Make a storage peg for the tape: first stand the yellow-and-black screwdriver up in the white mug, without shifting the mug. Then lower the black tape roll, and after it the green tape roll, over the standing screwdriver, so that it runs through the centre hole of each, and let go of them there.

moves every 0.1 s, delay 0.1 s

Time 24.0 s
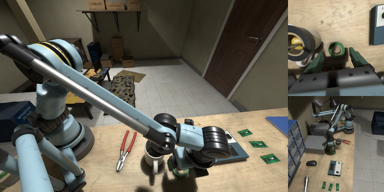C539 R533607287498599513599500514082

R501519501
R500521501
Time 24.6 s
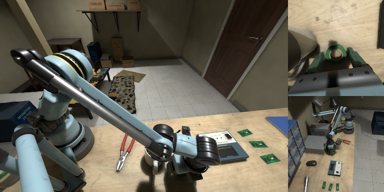C539 R533617287498599513599500514062

R500501500500500500460
R500501500500500500490
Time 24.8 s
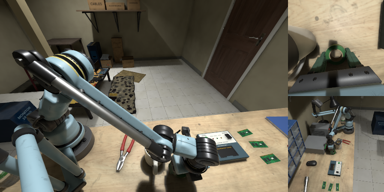C539 R533617287498599513599500514060

R500501500500500500490
R500501500500500500490
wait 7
R505489499501503500500
R511477498501506500500
R520469497501512500500
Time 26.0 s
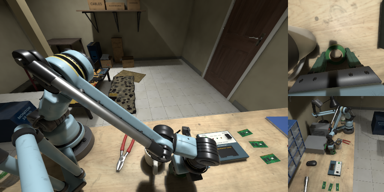C539 R535615287499599514599500511060

R527468496501516500500
R529468497501519500500
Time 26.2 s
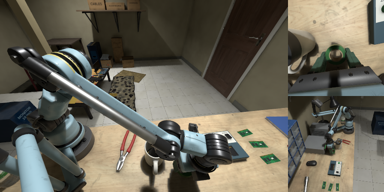C539 R539608286500599515600500502060

R526469499501520500500
R519468502501520499500
